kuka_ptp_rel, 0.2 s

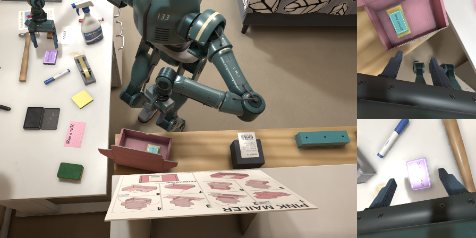R joints 73 103 -105 103 -69 39 -52, 333 -492 86, 36 28 -89, 60 -80 -1, 88. L joints 82 64 -78 137 -102 89 64, 363 210 232, 25 -4 -97, -14 -99 0, 55. Torso joints 374. Base. Camera 756 511 1223, -40 -19 -90, -58 81 8

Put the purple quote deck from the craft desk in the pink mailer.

R: PTP_REL {A1 -0.35, A2 -0.08, A3 -0.26, A4 -0.02, A5 -0.39, A6 -0.66, A7 0.05}
